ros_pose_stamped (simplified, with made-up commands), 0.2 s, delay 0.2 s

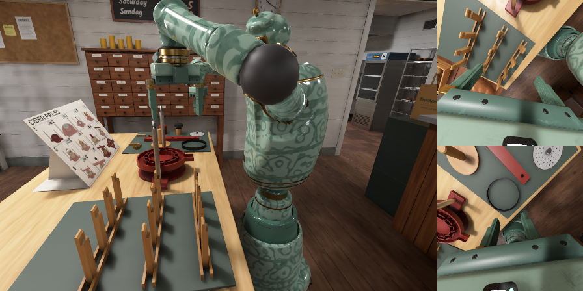R 380 -263 212, 0 1 -100, -48 -88 -1, 45. L 379 322 321, 0 0 -100, -87 -49 0, 110. Base. Camera 271 875 442, 0 -93 -36, -100 -1 2
right_pose: {position: {x: 0.3797, y: -0.2631, z: 0.2116}, orientation: {x: -0.969, y: 0.247, z: 0.002, w: 0.005}}
right_gripper: {position: 0.0450}
left_pose: {position: {x: 0.3790, y: 0.3216, z: 0.3215}, orientation: {x: 0.863, y: -0.505, z: 0.000, w: 0.000}}
left_gripper: {position: 0.1100}
base: {forward: 0.0000, left: 0.0000, turn_left: 0.000}

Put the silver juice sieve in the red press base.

right_pose: {position: {x: 0.3914, y: -0.3573, z: 0.1488}, orientation: {x: -0.949, y: 0.314, z: 0.001, w: 0.003}}
left_pose: {position: {x: 0.3790, y: 0.3217, z: 0.3214}, orientation: {x: 0.863, y: -0.505, z: 0.000, w: 0.000}}
base: {forward: 0.0000, left: 0.0001, turn_left: 0.000}
